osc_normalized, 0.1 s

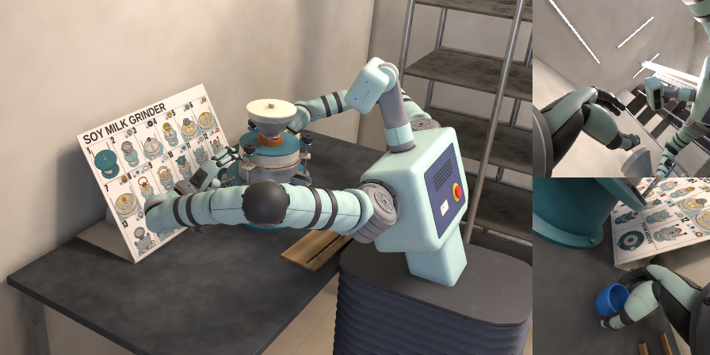R 628 -206 42, 0 0 -100, 59 81 0, 59, tips 13 3 105, 20 75 106, 5 74 105. L 428 317 318, -23 -96 -16, 18 11 -98, 47, tips 13 -9 104, 18 -68 105, 4 -69 105. Base. Camera -294 1413 978, 44 -77 -46, -85 -52 5

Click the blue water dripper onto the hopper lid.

[0.000, 0.000, 0.000, 0.000, 0.000, 0.000, -0.30, 0.000, 0.011, 0.000, 0.000, -0.006, 0.000, 0.000, -0.015, 0.000, 0.000, 0.000, 0.000, 0.000, 0.000, 0.000, -0.17, 0.000, 0.000, 0.000, 0.000, 0.000, 0.000, 0.000, 0.000, 0.000, 0.000, 0.000, 0.000]
